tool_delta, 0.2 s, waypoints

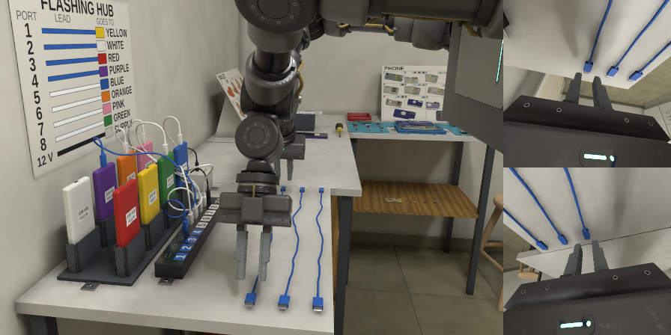R 86 348 1140, 8 91 42, -99 1 17, 19. L -1 347 619, -7 91 -41, 99 0 -16, 22. Base. Camera 394, 0 28 96, 100 0 0

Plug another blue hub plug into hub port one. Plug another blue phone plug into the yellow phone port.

R508501517499500499500 L507499518 B500500500
